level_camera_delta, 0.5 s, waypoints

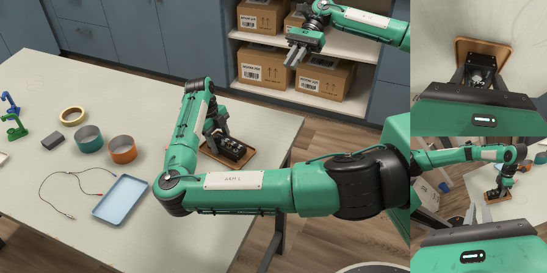R 188 731 1039, -57 39 -72, -75 11 65, 14. L -45 945 927, 24 95 -21, 65 1 76, 58. Camera 968, -7 70 71, 99 10 0

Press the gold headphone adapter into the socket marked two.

R500500501 L500500500500500500515
